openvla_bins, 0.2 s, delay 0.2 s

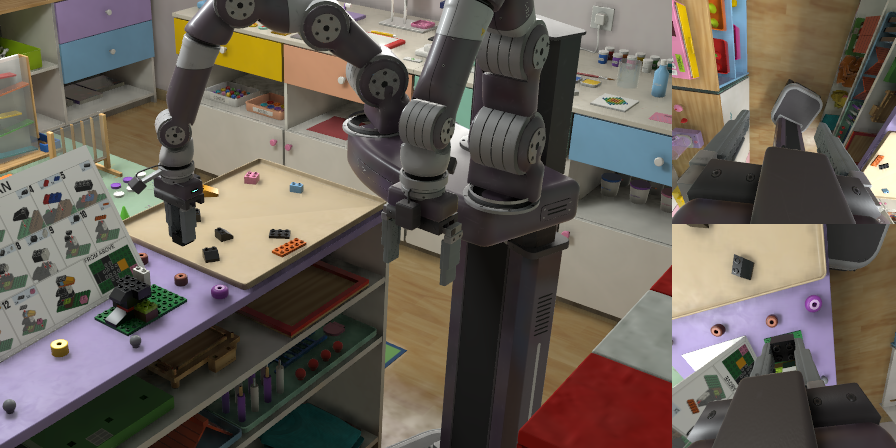R -308 17 1902, 0 89 47, 76 30 -58, 30. L 125 60 1433, -1 89 45, -76 -30 57, 94. Base. Camera 1777, 1 -89 -45

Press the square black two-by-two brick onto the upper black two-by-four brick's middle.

103 136 102 129 124 126 52 128 128 128 128 128 128 255 128 128 128
